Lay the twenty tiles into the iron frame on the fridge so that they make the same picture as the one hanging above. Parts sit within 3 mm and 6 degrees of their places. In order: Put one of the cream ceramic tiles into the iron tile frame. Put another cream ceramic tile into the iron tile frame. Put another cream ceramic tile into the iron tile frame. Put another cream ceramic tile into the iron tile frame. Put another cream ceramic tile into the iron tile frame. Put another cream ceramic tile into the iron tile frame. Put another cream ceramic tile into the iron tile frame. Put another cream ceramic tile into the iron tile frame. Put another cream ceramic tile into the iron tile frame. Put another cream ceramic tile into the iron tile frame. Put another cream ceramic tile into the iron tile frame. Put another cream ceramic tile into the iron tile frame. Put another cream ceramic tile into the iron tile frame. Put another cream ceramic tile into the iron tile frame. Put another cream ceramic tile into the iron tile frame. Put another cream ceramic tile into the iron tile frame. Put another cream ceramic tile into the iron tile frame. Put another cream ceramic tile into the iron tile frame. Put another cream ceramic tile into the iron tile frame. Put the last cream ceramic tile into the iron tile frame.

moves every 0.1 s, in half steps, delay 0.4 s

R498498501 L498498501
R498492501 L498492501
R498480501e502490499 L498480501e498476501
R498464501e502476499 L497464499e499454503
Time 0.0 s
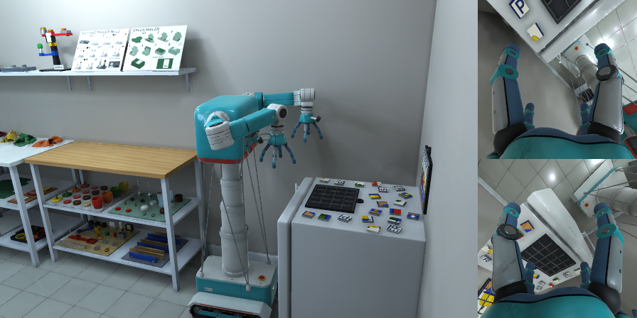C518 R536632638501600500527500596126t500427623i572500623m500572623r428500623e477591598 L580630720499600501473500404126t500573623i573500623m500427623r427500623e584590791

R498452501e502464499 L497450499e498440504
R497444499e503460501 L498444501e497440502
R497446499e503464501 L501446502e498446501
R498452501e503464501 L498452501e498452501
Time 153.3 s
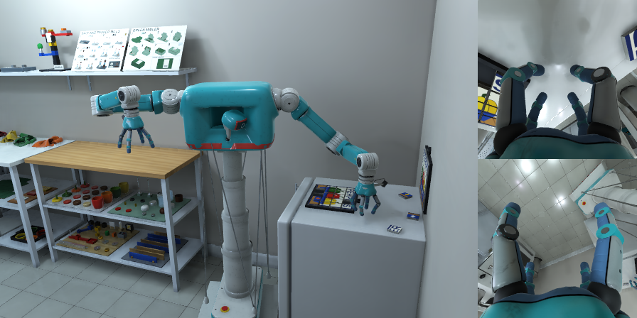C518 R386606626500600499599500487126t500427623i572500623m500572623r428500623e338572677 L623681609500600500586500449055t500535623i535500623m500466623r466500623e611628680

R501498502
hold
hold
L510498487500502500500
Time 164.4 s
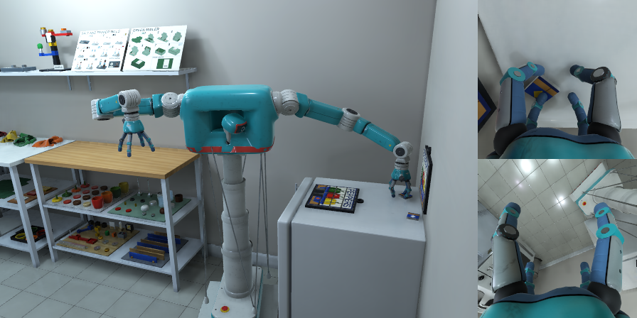C518 R385610626500600499599500487126t500427623i572500623m500572623r428500623e338575677 L680686659501600500409501459055t500534623i534500623m500466622r465500623e627603698

L495494514m500493503
L499480508
L519474508m500493502
L535476509500500500500m500499500
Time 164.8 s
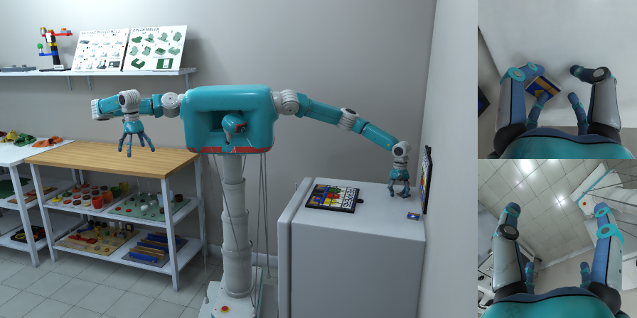C518 R385610626500600499599500487126t500427623i572500623m500572623r428500623e338575677 L679686662501600500409501459051t500534623i534500623m500469621r465500623e626604702

L535486506m500502499
L528494504
L518498504
L508498504
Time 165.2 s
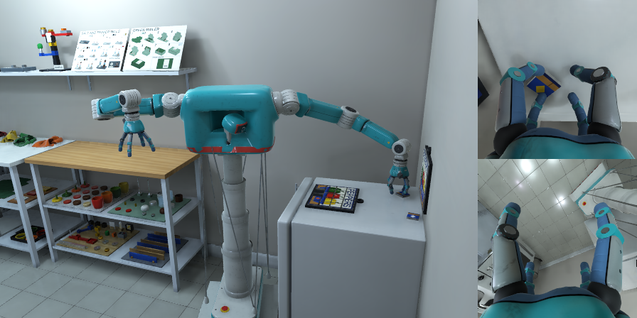C518 R386610626500600499599500487126t500427623i572500623m500572623r428500623e338575677 L681683664500600500409500459058t500534623i534500623m500463624r465500623e626602703

L502498503
hold
hold
hold
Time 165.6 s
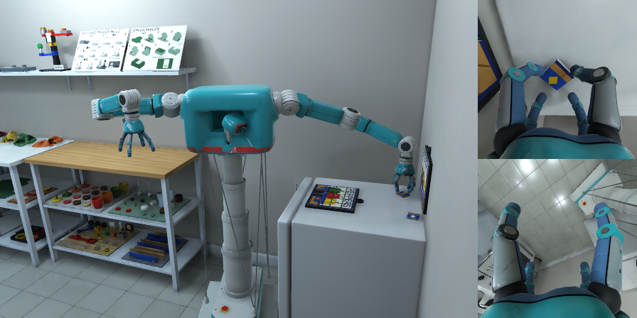C518 R386610626500600499599500487126t500427623i572500623m500572623r428500623e338575677 L687682665500600500409500459056t500534623i534500623m500465623r465500623e627602697

hold
L499508498
L496520495500502500500
L496524498
L497520500
L500514500
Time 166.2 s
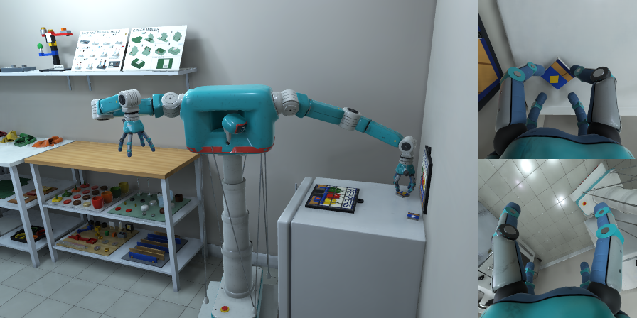C518 R386610626500600499599500487126t500427623i572500623m500572623r428500623e338575677 L687682666500600500409500459056t500534623i534500623m500465623r465500623e627602697

L501510502
L500506500
hold
hold
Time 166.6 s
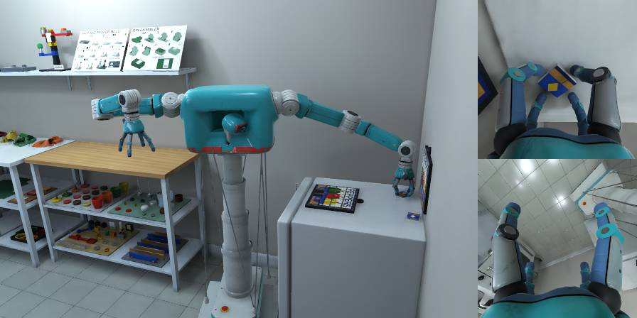C518 R386610626500600499599500487126t500427623i572500623m500572623r428500623e338575677 L686687665500600500409500459056t500534623i534500623m500465623r465500623e626605695

L500498500t500495500i496500500m500505500r505500500
L500496500
L500498500t500495500i496500500m500505500
Lt500495500i496500500m500505500r505500500
Lt500495500i496500500m500505500r505500500
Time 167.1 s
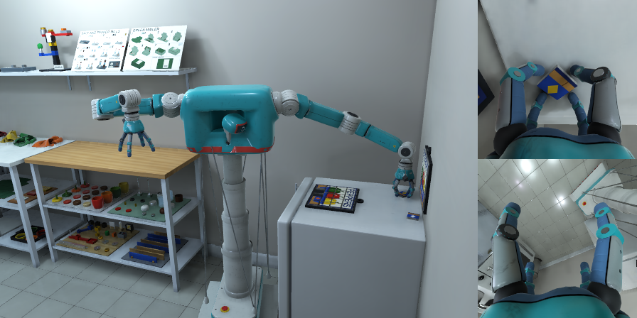C518 R386610626500600499599500487126t500427623i572500623m500572623r428500623e338575677 L687688665500600500409500460056t500534623i534500623m500465623r465500623e626606693

Lt500495500i496500500m500505500r505500500
Lt500500499i496500500m500501500r500500501
Lt500497499i498500500m500504499r503500499
L501486502t500492497i492500497m500511496r510500496
L498472501t500488496i486500495m500517494r516500494
L483464501500504500500t500487495i484500493m500518493r517500493
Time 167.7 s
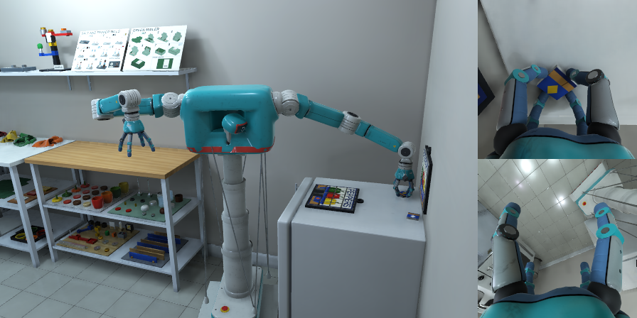C518 R386610626500600499599500487126t500427623i572500623m500572623r428500623e338575677 L687688665500600500409500459042t500527624i528500623m500471624r472500623e626606693

L461468502500508500500i484500494
L432478504500514500500e492470577
L405490505498520501500
L395498505498524501500r516500494
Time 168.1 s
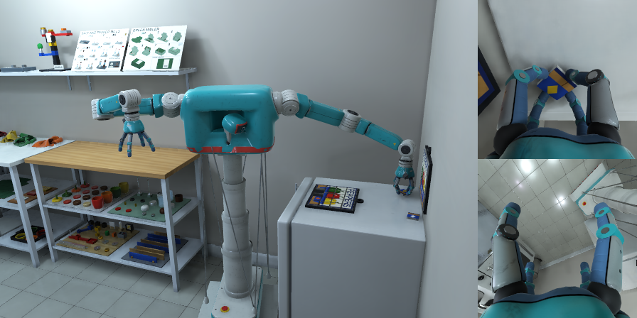C518 R386610626500600499599500487126t500427623i572500623m500572623r428500623e338575677 L686684665500600500408500460040t500526623i527500623m500472623r473500623e627604695

L394498504500524500500
L393498502500524500500
L394498504498524501500e478496550
L400498505498522501500e468524550
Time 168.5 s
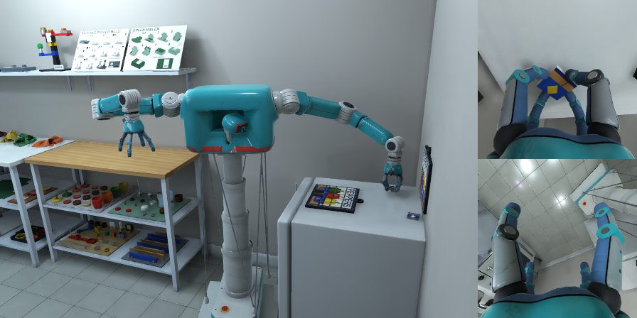C518 R386609626500600499599500487126t500427623i572500623m500572623r428500623e338575677 L670681666500600500404500471040t500525623i527500622m500472623r473500623e625597711

L414498503500518500500e466536541
L440498501500514500500e477526526
L467498500500508500500
L486498501501504502500
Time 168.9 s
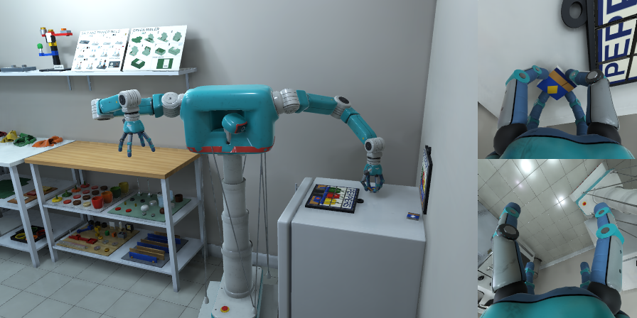C518 R386610626500600500599500487126t500427623i572500623m500572623r428500623e338575677 L647681667501600500401500488040t500525623i527500622m500472623r473500623e622593723

hold
L500498500
hold
hold
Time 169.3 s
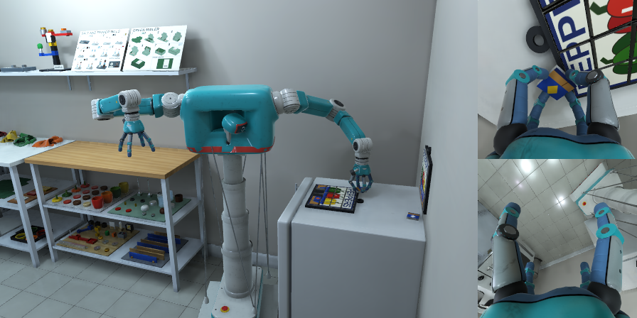C518 R386610626500600499599500487126t500427623i572500623m500572623r428500623e338575677 L636681667501600500400501497040t500525623i527500622m500472623r473500623e617597730

R500492500e500494500 L500500500e499500498
R500484500e500484500 Le498496497
R500476500e500478500 L500498500e498494497
R500478500e500482500 Le498492497
R500484500e498490501
hold
